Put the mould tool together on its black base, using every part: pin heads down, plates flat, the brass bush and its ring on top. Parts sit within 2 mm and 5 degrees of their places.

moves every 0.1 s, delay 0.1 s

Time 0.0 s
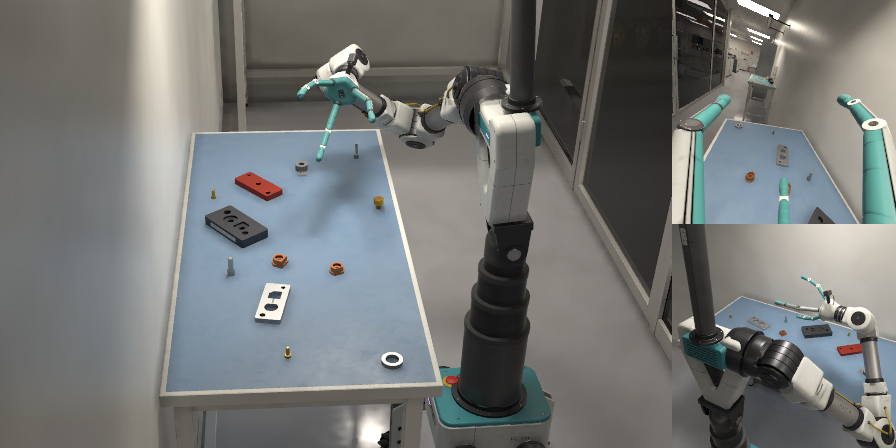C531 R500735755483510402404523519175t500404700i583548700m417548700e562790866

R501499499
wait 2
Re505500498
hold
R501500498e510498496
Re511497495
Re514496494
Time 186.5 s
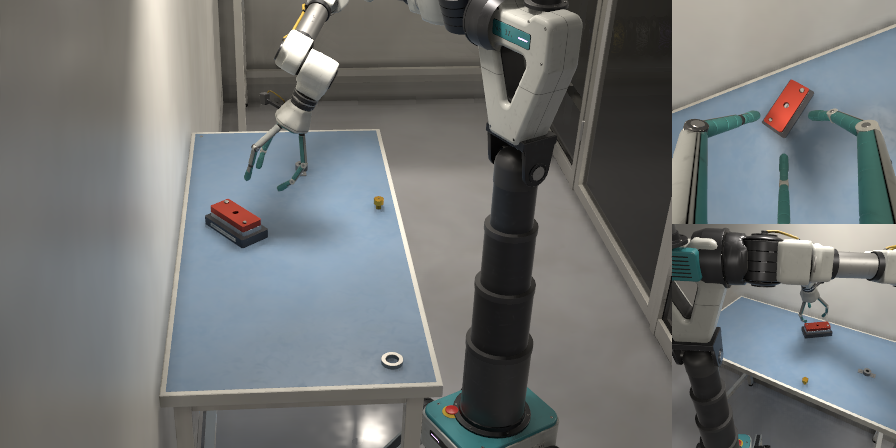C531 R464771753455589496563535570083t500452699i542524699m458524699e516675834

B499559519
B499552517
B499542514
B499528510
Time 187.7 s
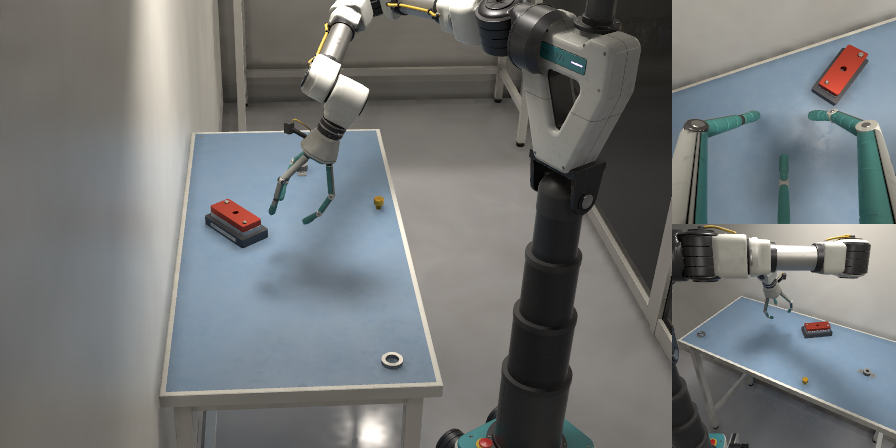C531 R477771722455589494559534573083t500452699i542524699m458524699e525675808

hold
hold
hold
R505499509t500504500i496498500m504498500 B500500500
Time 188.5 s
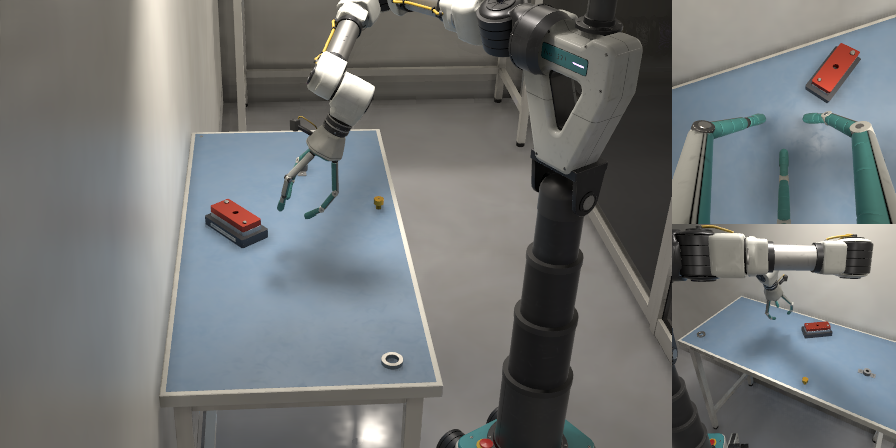C531 R481772730455589495558534574058t500465699i531518699m469518699e532672814

R529513554505501497500t500503499i496497499m505498499
R531514554507502496500t500509498i489494498m511494497
R533515554508502494500t500502500i498499500m502499500
R535515552509502493500t500504500i496498500m505497500
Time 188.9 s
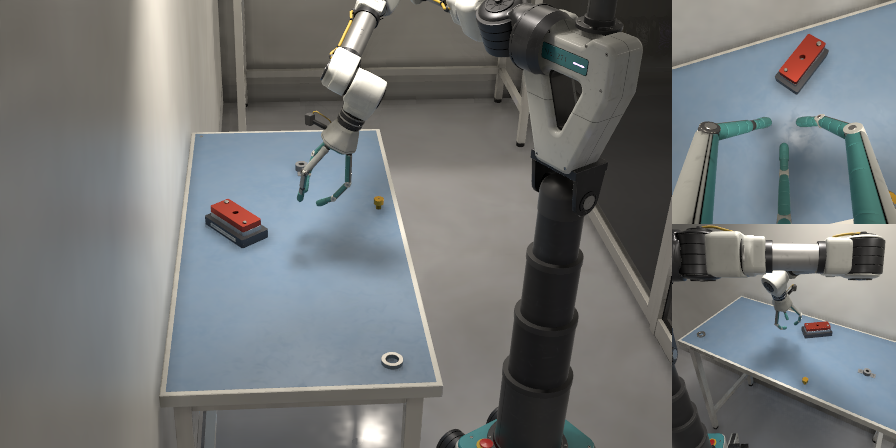C531 R491777749458591502561526575036t500475698i521512698m480512698e543666821

R537515552509502491500t500498502i503501502m497502502e529485514
R539515550506502488500t500498501i502501501e531484513
R540515549503501485500e534482513
R541515548500501482500
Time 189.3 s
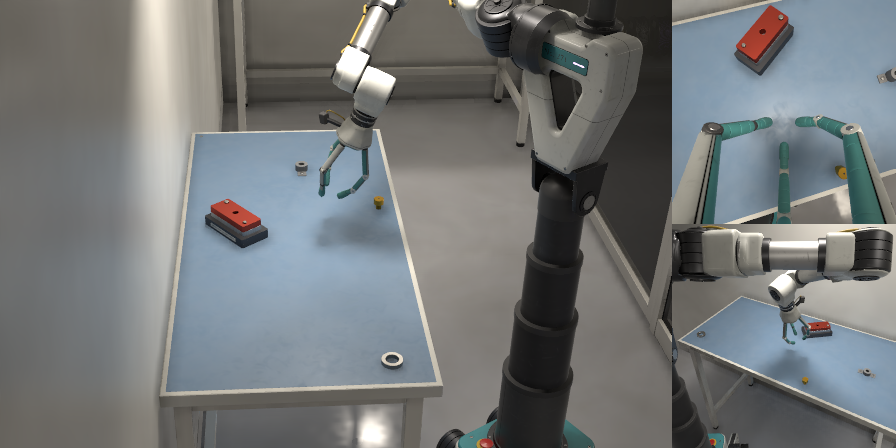C531 R505784769473596510565511575042t500472700i524514699m477514700e553660826

R543516546497501481500
R546517543495500482500
R547518540494500485500
R546518535494500488500e518481502
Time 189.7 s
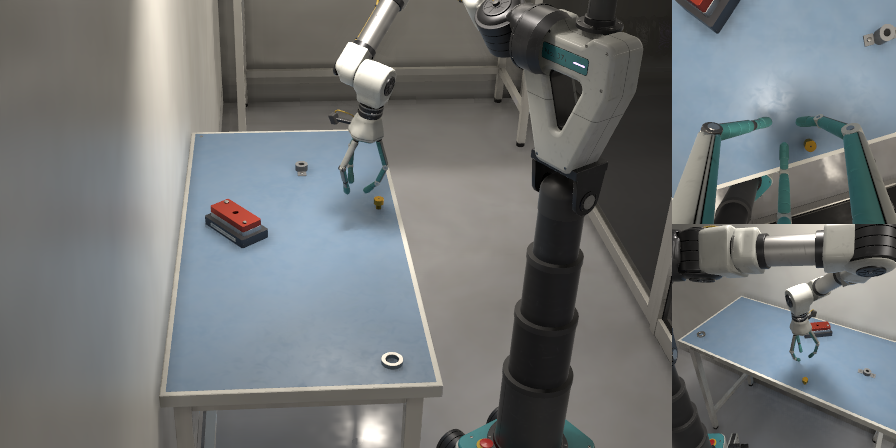C531 R520789782490599506566502575042t500472700i524514699m477514700e563652828

R543519529495500491500e512488501
R534519520496500494500e506495501
R524518512497500496500
R513512505
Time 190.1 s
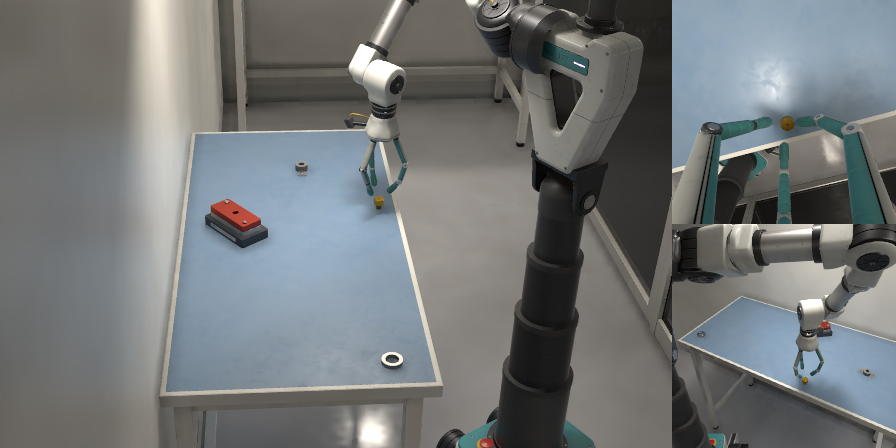C531 R532796790499600501567500575042t500472700i524514699m477514700e566649828

R506506501
hold
hold
hold
hold
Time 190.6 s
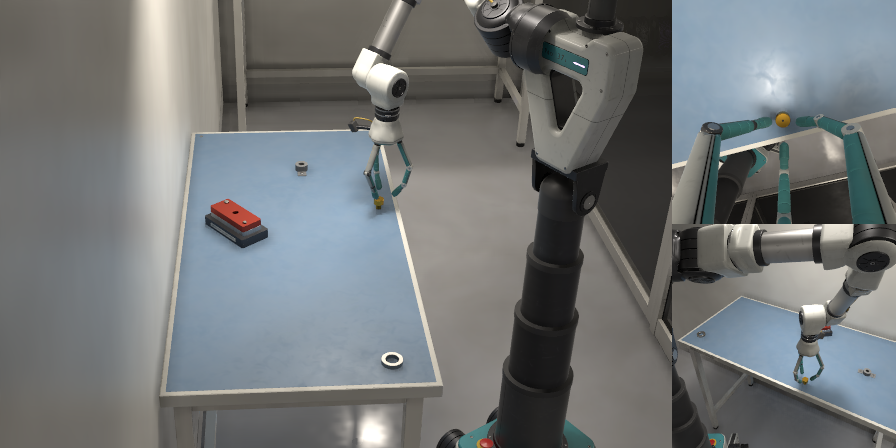C531 R534798791500600500567500575042t500472700i524514699m477514700e565650828

hold
hold
R500500497
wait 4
R498502499t500503499i497499499m503498499
R495505500t500507498i492495498m508495498
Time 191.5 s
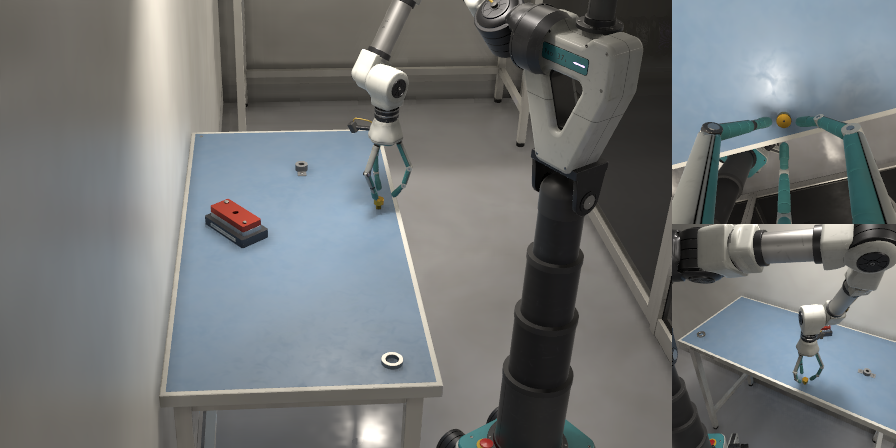C531 R533798790500600500567500575042t500472700i524514699m477514700e564650828

R494509500t500502500i498499500m502499500
R495513500t500499501i502501501m498501501
R498513499
R500511499
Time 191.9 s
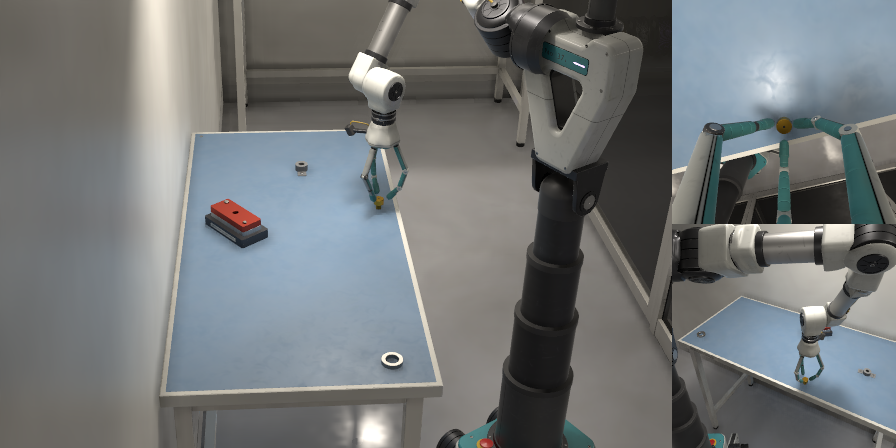C531 R531801791500600500567500575036t500475699i521512699m479512699e561653828

R500506499
hold
hold
hold
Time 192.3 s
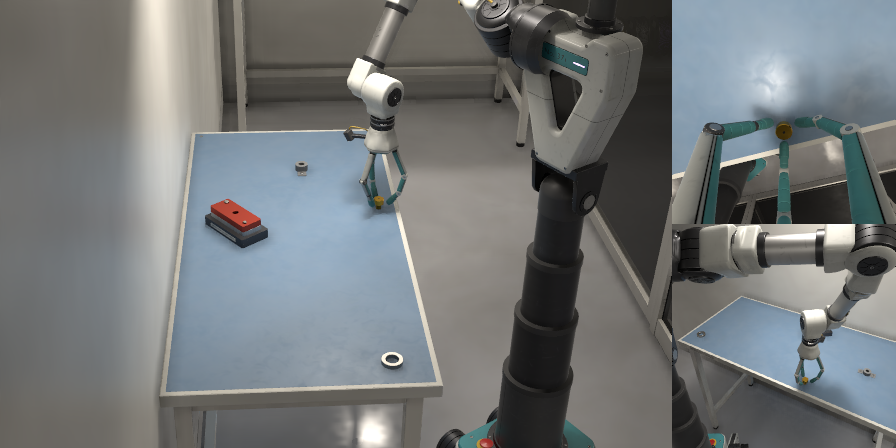C531 R531804791500600500567500575037t500475700i522513699m479513700e559654827

Rt500503500i498499500m503498500
Rt500505500i496498500m504497500
Rt500505500i496498500m505497500
Rt500505500i496498500m505497500
Rt500505500i496498500m505498500
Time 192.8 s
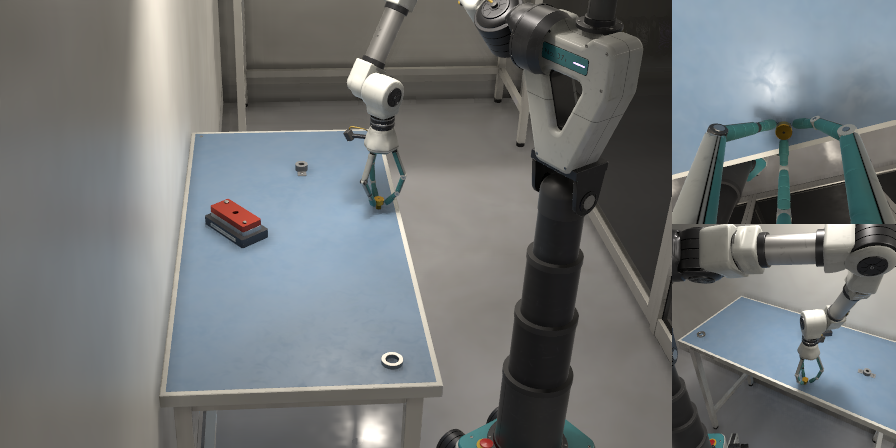C531 R531804791500600500567500575026t500481700i518510699m484509700e559654827

Rt500505500i496498500m505497500
Rt500499500i496497500m500500499
Rt500504499i496497499m505496498
Rt500509497i491495497m511493496
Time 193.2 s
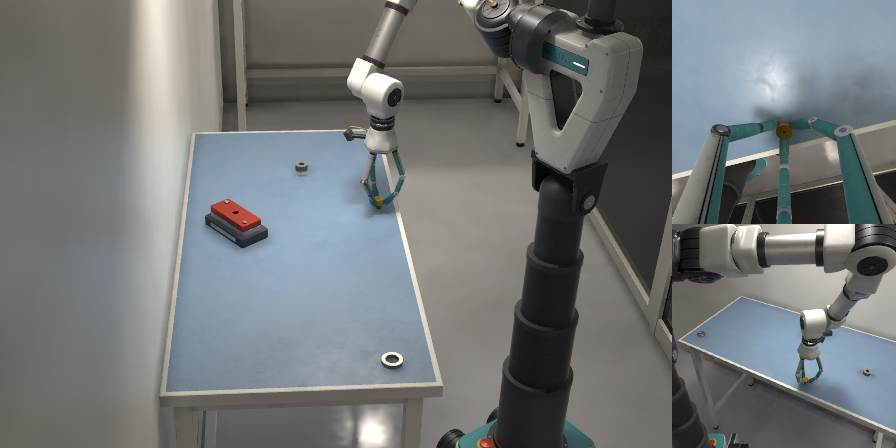C531 R531804791500600500567500575023t500482700i515509700m484509700e559654827

Rt500508497i494497497m509495497
hold
Rt500506498i493496497
Ri493495498
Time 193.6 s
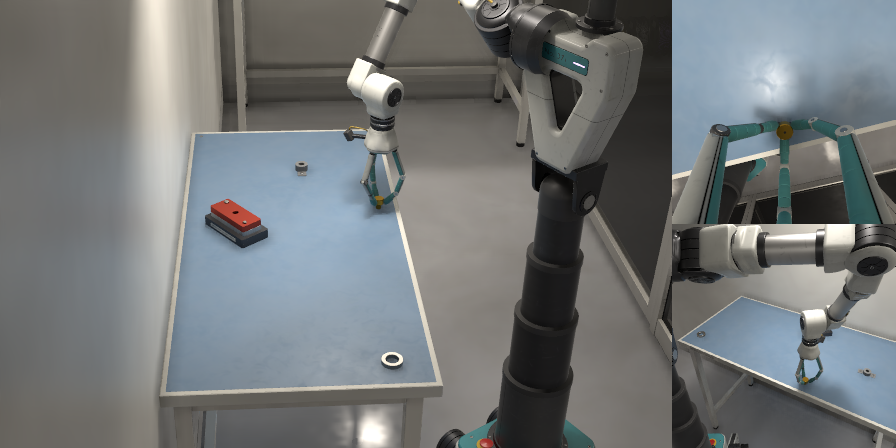C531 R531804791500600500567500575022t500484699i516510699m486509700e559654827

hold
hold
R501489498
R499478498501500501500
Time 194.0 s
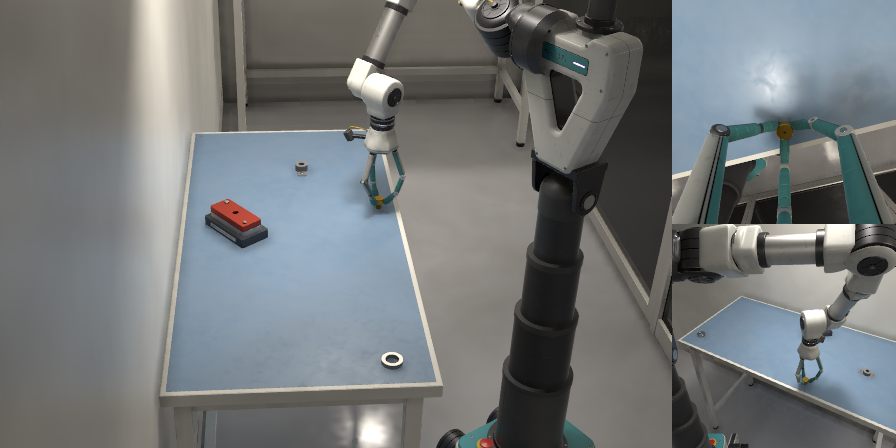C531 R531803791500600500567500575022t500484699i516509699m486509700e560654827

R491466496503500503500e519486503
R480460494505500505500e520486504
R466460491507500509500i491495497m508493497e514493503
R455465488508500512500t500507498i490494496m509493496e503501501
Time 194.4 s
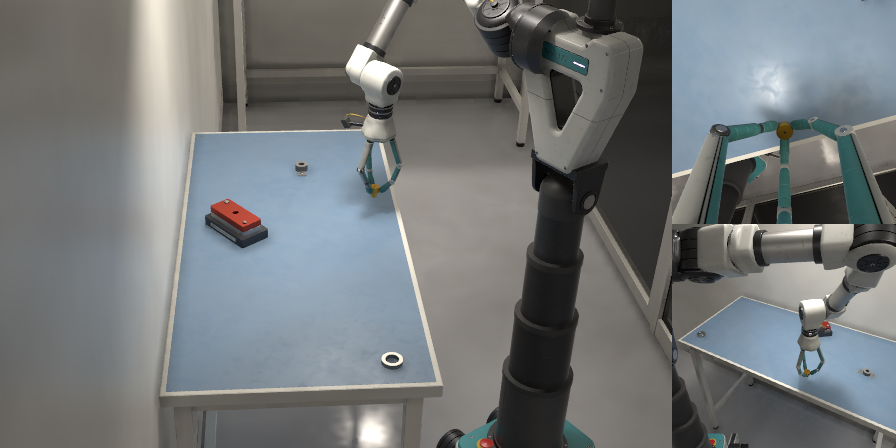C531 R525792790495600504566500575022t500483699i515509699m486509700e566649829

R447472485509500516500t500508498i489494496m511492496e493510500
R444478483509500518500i490494496m511493496e484517498
R442483481509500520500e478521497
R442487480508500521500i491494497
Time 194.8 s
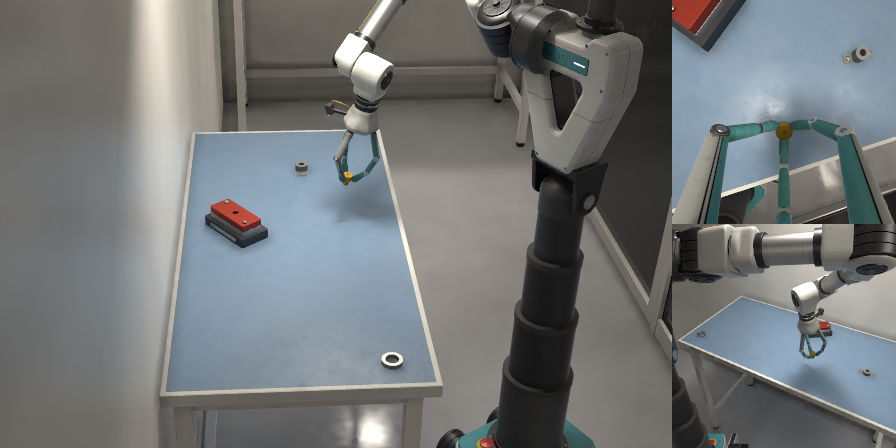C531 R506783786476596514566506575021t500483699i515509699m485508699e563653828

R442490478505499518500
R441492478502499514500
R439495479497499505500
R437496479494499496500
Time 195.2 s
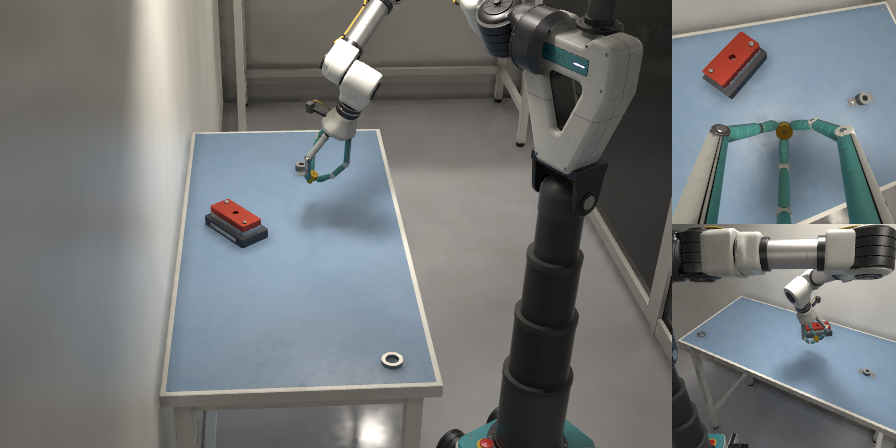C531 R485781779460590517564514576021t500483699i515509699m485508699e553660825

R435498478492500489500
R435499477491500485500
R434502476491500482500
R436504476492499481500
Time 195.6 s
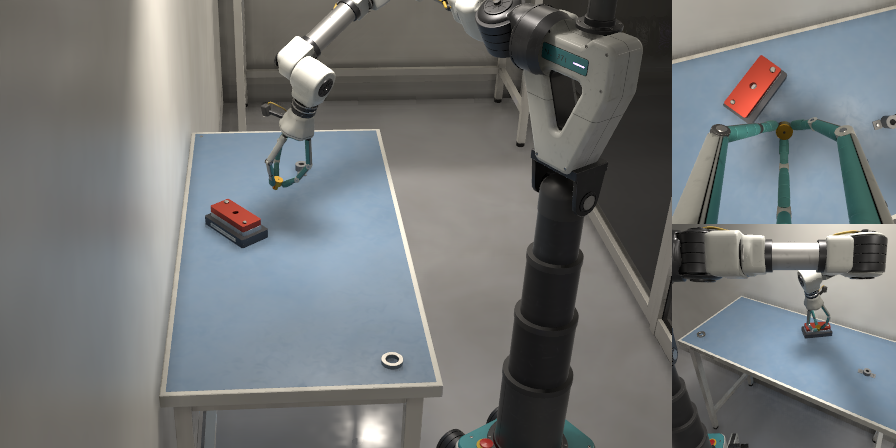C531 R463782771476597509566510575021t500483699i515509699m486508699e539668818

R441508477493499482500
R449512480494500484500e448530453
R463514485496500488500e459525458
R476514490498500492500
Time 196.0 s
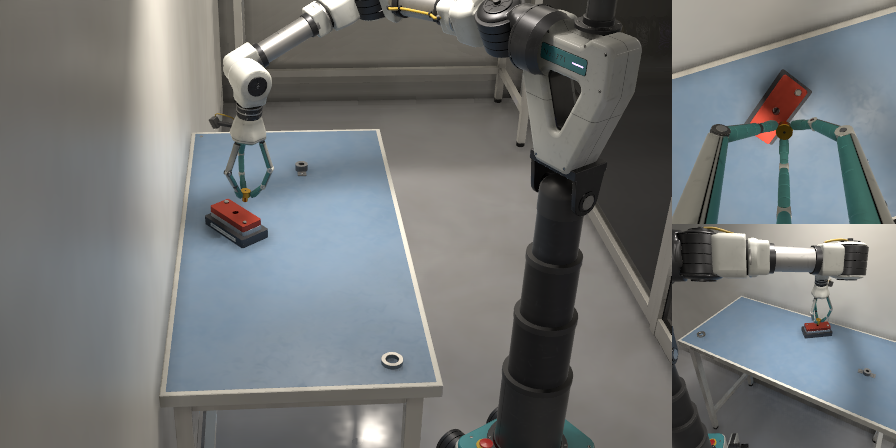C531 R446786764496600501567502574021t500483699i515509699m486508699e521678804

R489510495
R497505498500500499500
hold
R502498500
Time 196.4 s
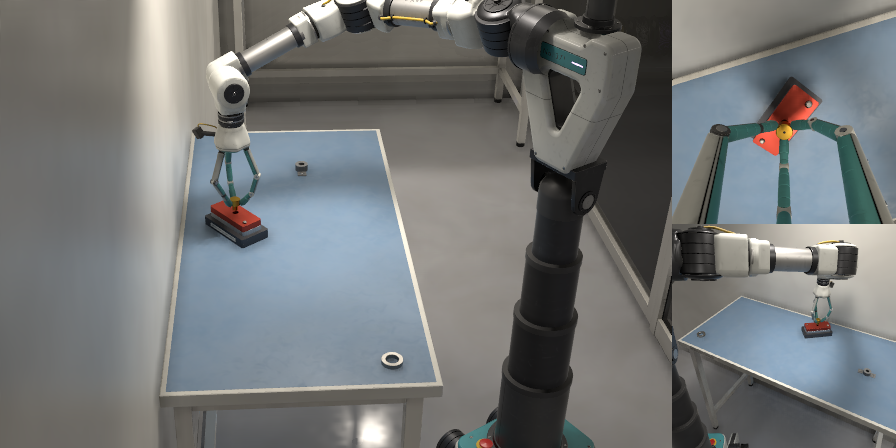C531 R443789763500600500567500575021t500483699i515509699m486508699e518681799

hold
hold
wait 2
R503497501i491493496m511494496
hold
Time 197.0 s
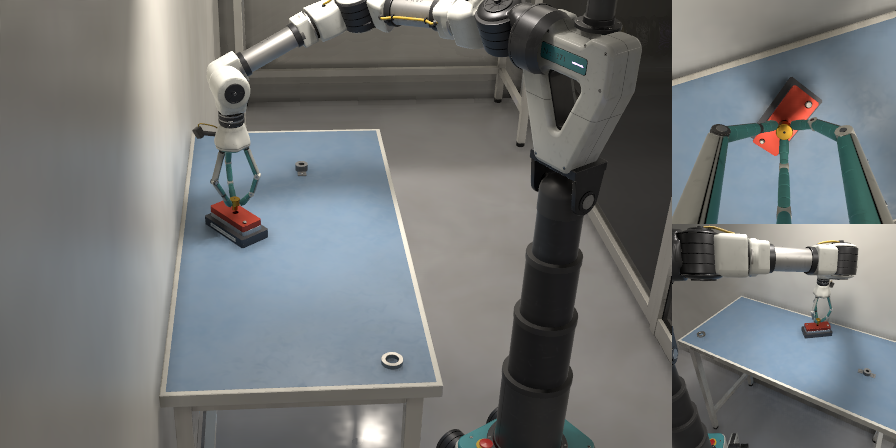C531 R443789763500600500567500575021t500483699i515509699m486509699e518681799

hold
hold
R502498500
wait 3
R501500499
R501501498500500499500
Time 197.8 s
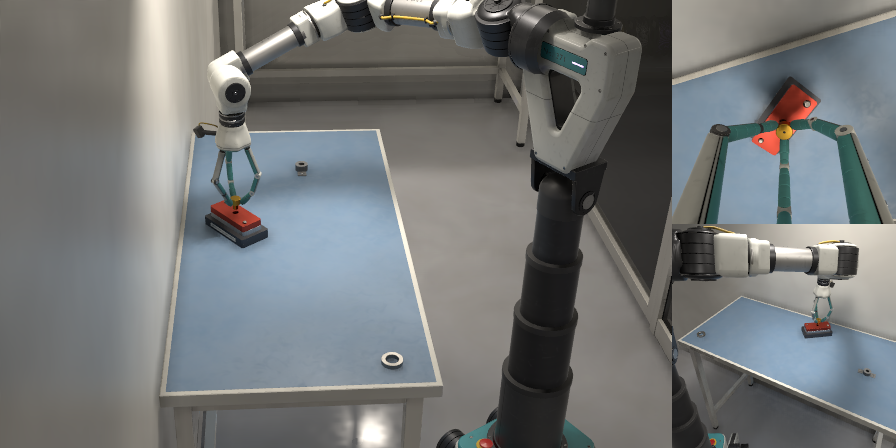C531 R443789763500600500567500575021t500483699i515509699m486509699e518681800

R501503498
R501504499
R501504500i490494497m510492497
R502503500
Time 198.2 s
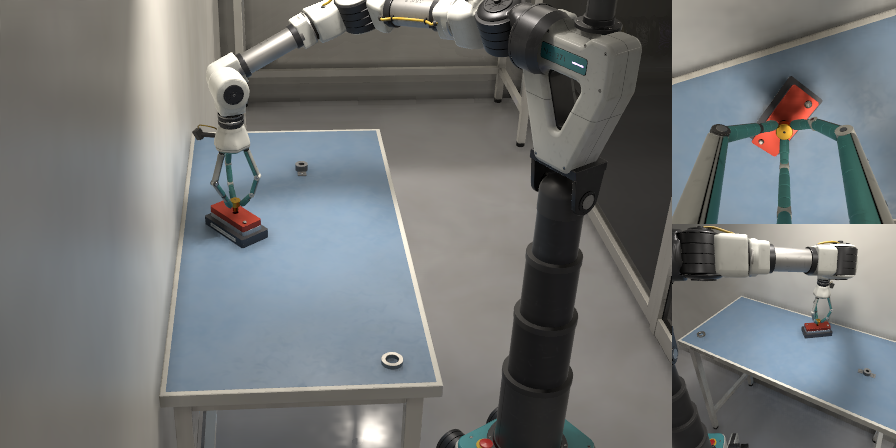C531 R443791763501600500567499575021t500483699i515509699m486509699e517682799

R502502499
R502501499
R502502499
R502503500
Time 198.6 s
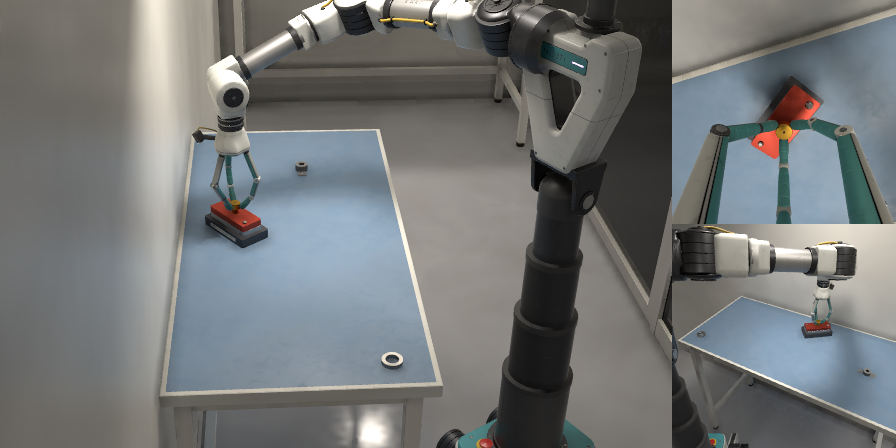C531 R443792763501600500567499575021t500483699i515509699m486508700e517682798

R502504500
R502504500
R502505500
R502504500
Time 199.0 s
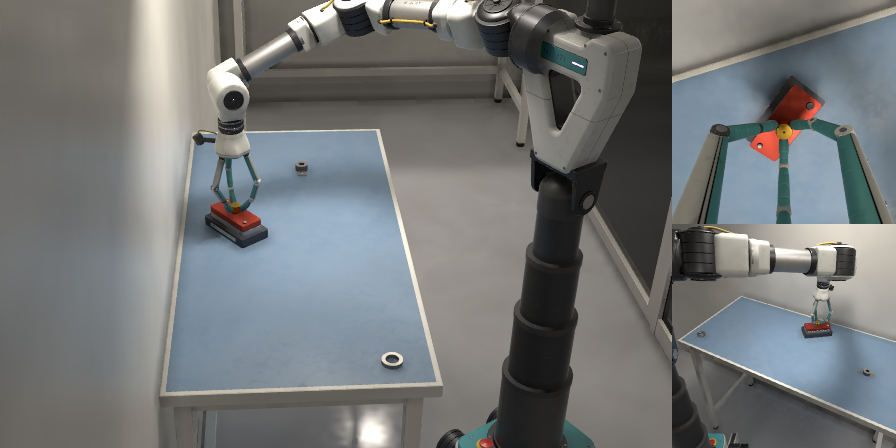C531 R443794763501600500567499575021t500483699i515509699m486508700e517683798

hold
Ri491494497m511494496
hold
hold
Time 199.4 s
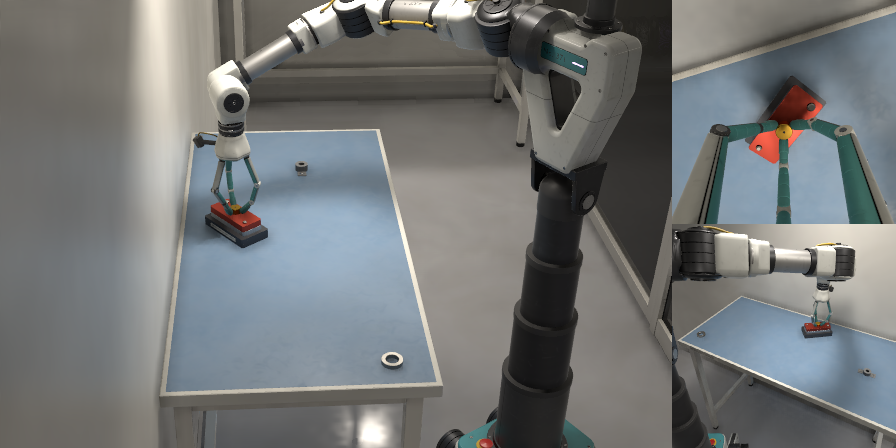C531 R443795763501600500567499575021t500483699i515509699m486508700e517683798

hold
Rt500506499i494496498m507496498
Rt500501500i499499500m502499500
Rt500499500i501500500m499500500
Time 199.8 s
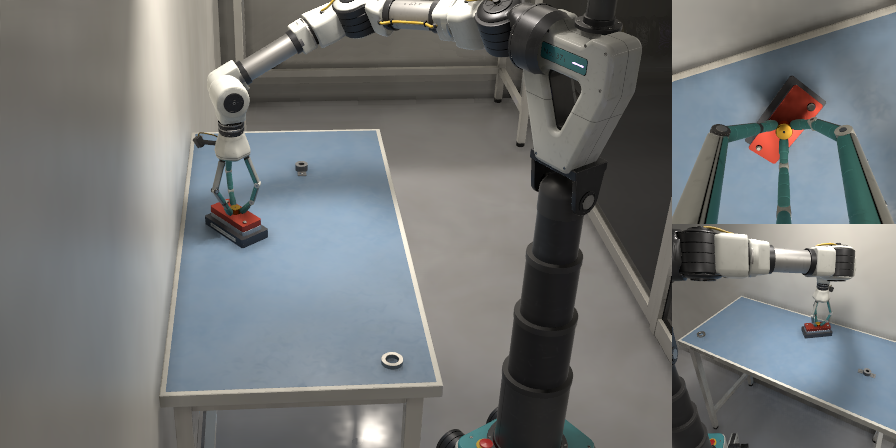C531 R443795763501600500567499575024t500481700i517509699m485508700e517683798

Rt500499500i501501500m499501500
Rt500498500i501501500m498501500
Rt500498500i502502500m498501500
Rt500493500i506503500m492505500
Rt500486500i510506500m487508500
Rt500480499i513508500m482511499
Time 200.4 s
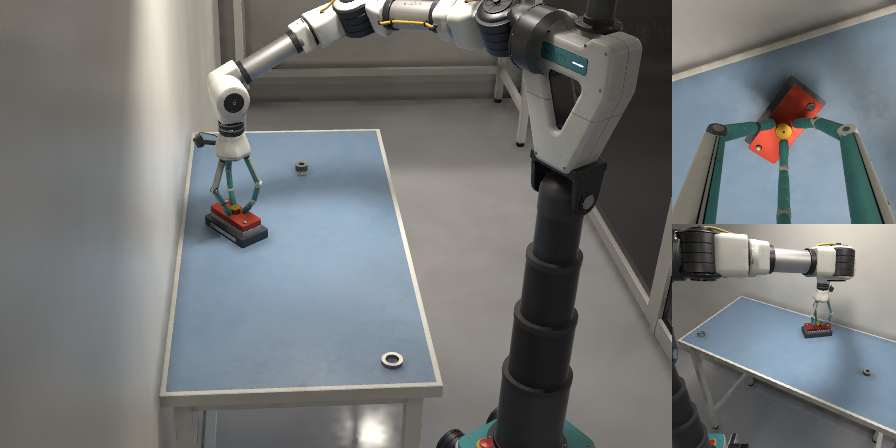C531 R443795763501600500567499575040t500473700i523513700m477513700e517683798

Rt500483499i509505500m485509499
Rt500496500m493504500
Rt500504500m502499500
Rm505497500
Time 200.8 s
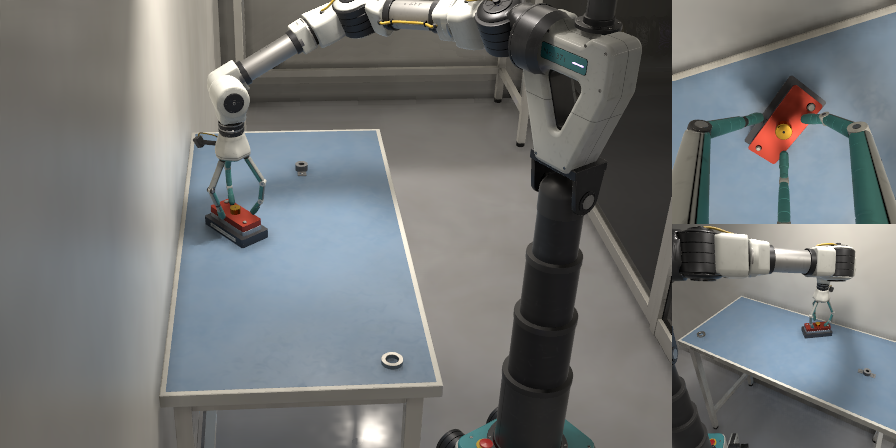C531 R443795763501600500567499575065t500461699i531518700m464521699e517683798

Rt500503500
hold
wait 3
R502494499
R502484499500500501500
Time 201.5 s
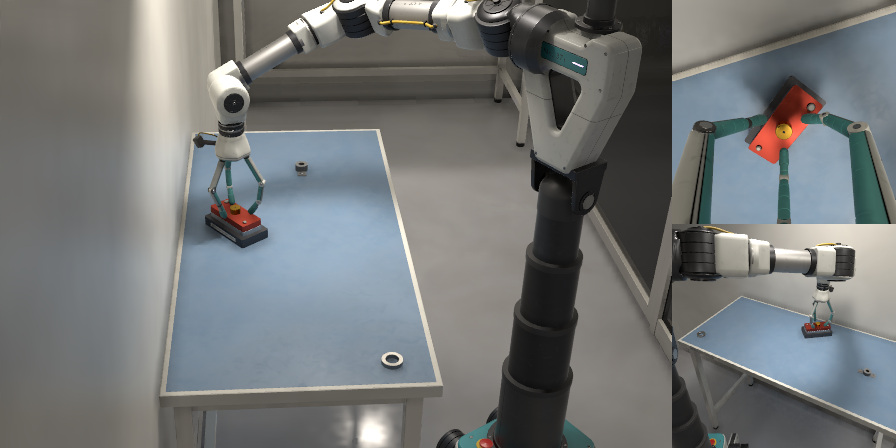C531 R443794763501600500567499575060t500464699i532518700m468518699e517683798

R505474494500500504500
R513469482501500509500
R523470466502500514500
R531475452501500519500
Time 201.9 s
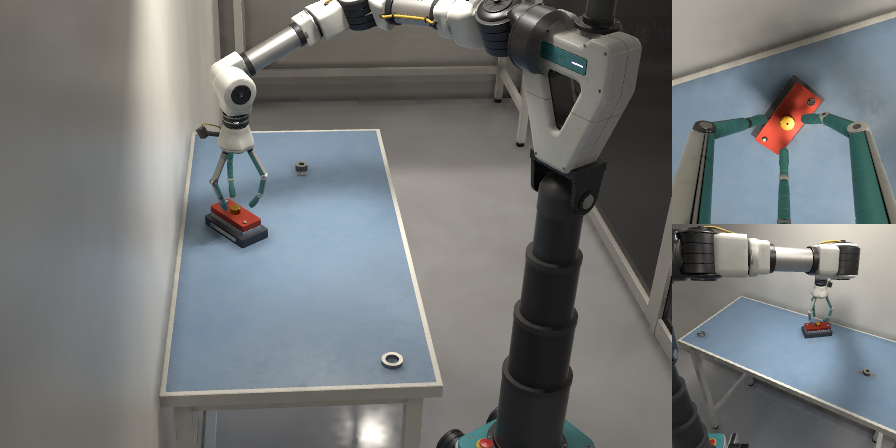C531 R446786758492600501566504575060t500464699i532518700m468518699e521678803

R537481443500500522500
R539487440499500523500
R540491438497499522500
R540494439495499520500
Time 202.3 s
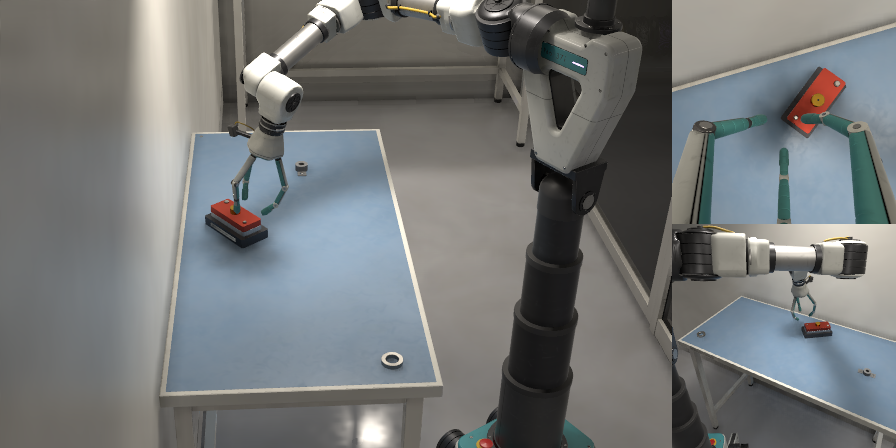C531 R456781739467594501563521575060t500464699i532518700m468518699e524676807

R540495439493499517500
R539496440492499511500
R538496440492499505500e483509481
R537498441493498500500
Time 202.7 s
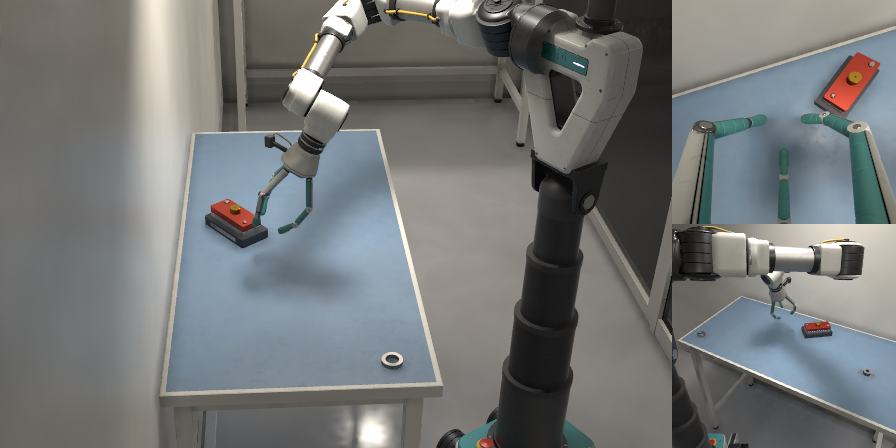C531 R470780716453588492557537573060t500464699i532518700m468518699e521679803

R537498441493498498500
R538499442493498497500
R540499443492498497500
R540500443492498497500
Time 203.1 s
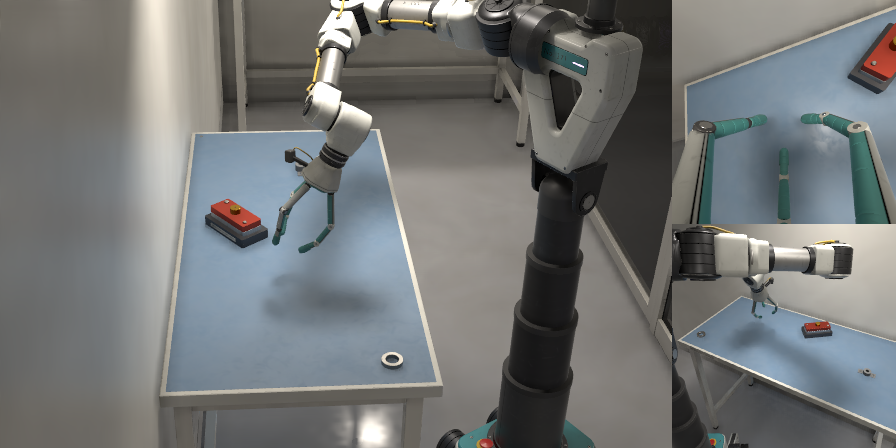C531 R480780699455588485557541571060t500464699i532518700m468518699e513684793

R541501444492498496500e483517468
R542502445493498496500e483518465
R542503445493498496500e484518463
R544504446493497495500e487520461
